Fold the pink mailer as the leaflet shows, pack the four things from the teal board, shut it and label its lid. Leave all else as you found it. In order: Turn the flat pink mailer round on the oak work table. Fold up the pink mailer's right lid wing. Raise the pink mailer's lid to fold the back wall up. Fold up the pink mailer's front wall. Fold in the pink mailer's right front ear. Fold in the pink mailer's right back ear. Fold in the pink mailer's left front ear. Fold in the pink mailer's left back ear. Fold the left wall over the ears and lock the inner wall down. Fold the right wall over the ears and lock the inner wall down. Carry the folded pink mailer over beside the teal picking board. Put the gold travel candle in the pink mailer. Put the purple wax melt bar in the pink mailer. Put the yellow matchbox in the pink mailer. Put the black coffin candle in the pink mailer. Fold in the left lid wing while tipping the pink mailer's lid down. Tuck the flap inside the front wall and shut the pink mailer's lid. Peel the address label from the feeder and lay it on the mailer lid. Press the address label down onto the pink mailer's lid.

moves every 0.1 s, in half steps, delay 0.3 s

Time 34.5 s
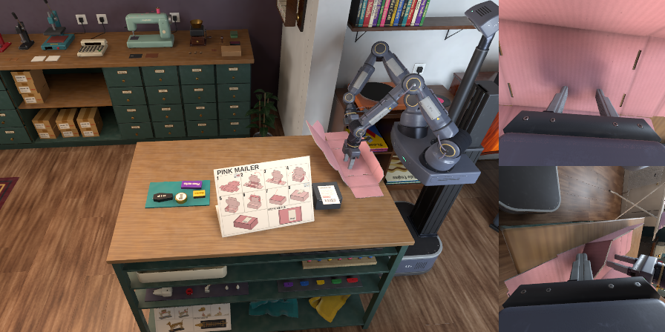C541 R648806655510570430510429430000e685710735 L632813608498600500515500401054e687698617

R534514434
R544516446
R515500491
R468478543
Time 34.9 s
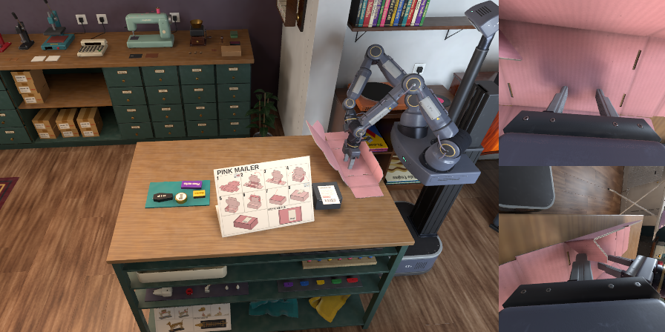C541 R647807639510571430510429430000e675712727 L632813608498600500515500401054e687698617

R438476580502500502500
R434488589506500501500
R427498584515500501500
R418502578523500504500
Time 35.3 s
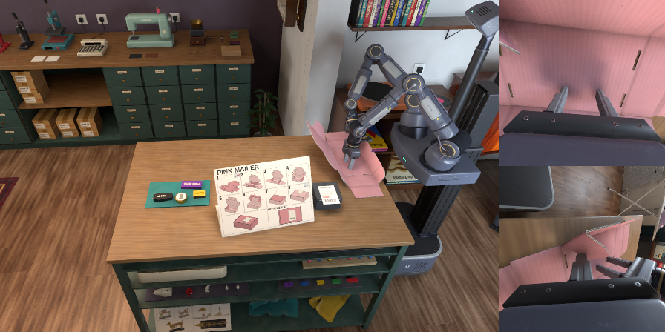C541 R646805642510571430510429430000e675711727 L632813608498600500515500401054e687698617

R414502568529500504500
R413504562529500504500
R402508542523500504500
R395512515e445548468
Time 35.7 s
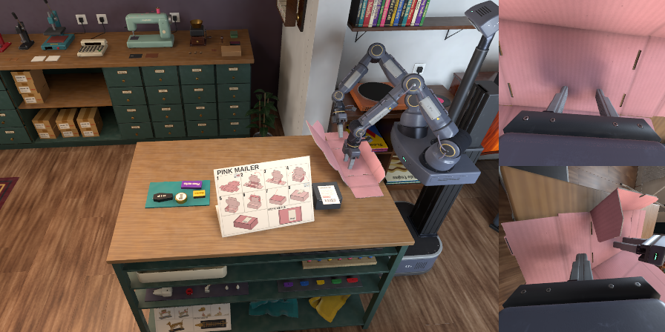C541 R629805660509579439511439422000e677709727 L632813608498600500515500401054e687698617

R401512485498500500500e441566471
R417512464488500500500e446572474
R455510438473500497500
R498506421460502496500
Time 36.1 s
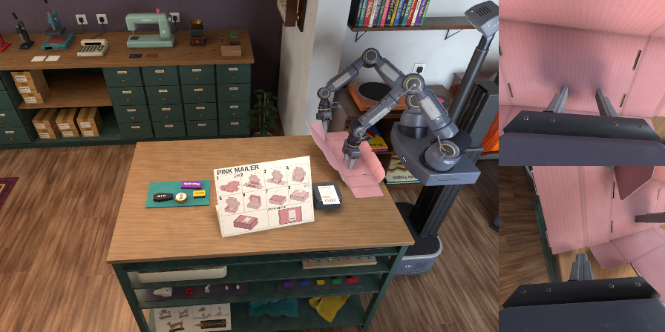C541 R608807667508586449512449415000e668713719 L632813608498600500515500401054e687698617

R540500443467502496500
R567496478
R580484492
R589484484
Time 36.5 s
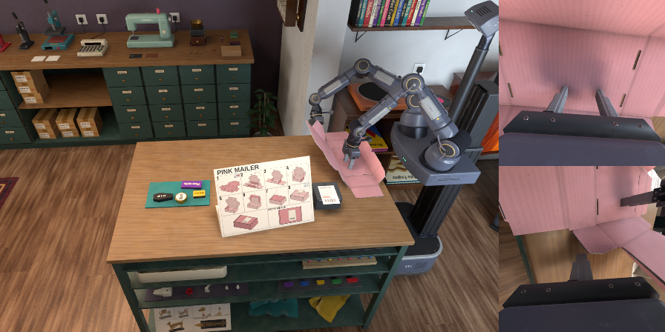C541 R601809654510573432510432428000e659727717 L632813608499600500515500401054e687698617

R576482462
R557476448
R541488431
R522504424
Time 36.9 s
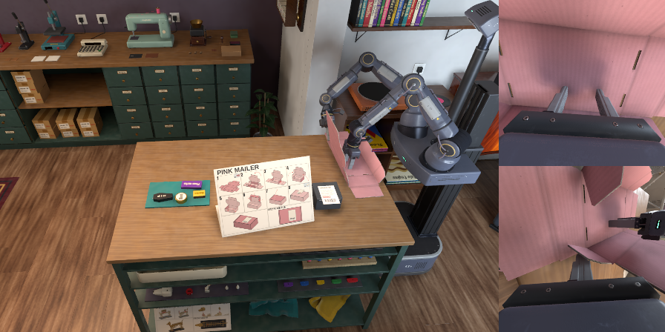C541 R616806652510571430509429430000e667721724 L632813608499600500515500401054e687698617

R501518422
R484526430 L516524497502500498460
R495508483502500502500 L523502481510500498460
R515480544507500503500 L535472458520502500460
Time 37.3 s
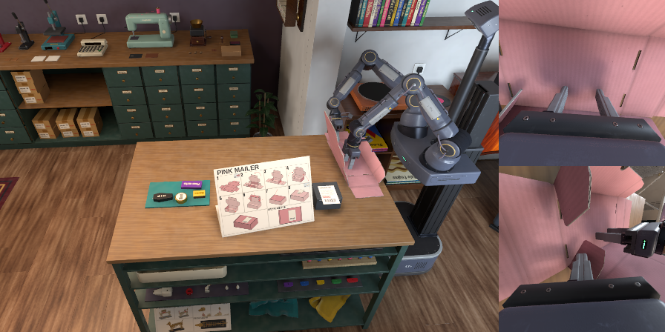C541 R623805637510571430510429430000e666716720 L632813608499600500515500401054e687698617

R529478586517500503500 L540458427533500504500
R535498593527500505540e544448518 L546464405542500506460
R529514582537502513540e539436492 L551482390542500506500
R523514565546506525540e536416458 L557492389534500505500
